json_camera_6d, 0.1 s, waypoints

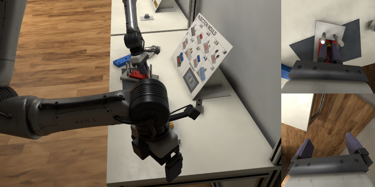R 39 152 558, 13 76 63, 63 43 -65, 94. L 18 -119 1257, 30 82 49, -42 57 -70, 13. Base. Camera 738, -4 -79 -61
{"right": {"position": [0.039, 0.152, 0.558], "rotation": [0.765, -0.483, 0.425, 0.630, 0.426, -0.649], "gripper": 0.094}, "left": {"position": [0.018, -0.119, 1.257], "rotation": [0.856, -0.012, -0.516, -0.417, 0.574, -0.705], "gripper": 0.013}, "base": [0.000, 0.000, 0.000]}

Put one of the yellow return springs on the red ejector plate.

{"right": {"position": [0.039, 0.152, 0.558], "rotation": [0.765, -0.483, 0.425, 0.630, 0.427, -0.649], "gripper": 0.094}, "left": {"position": [0.018, -0.115, 1.260], "rotation": [0.854, -0.017, -0.519, -0.418, 0.571, -0.706], "gripper": 0.000}, "base": [0.000, 0.000, -0.001]}
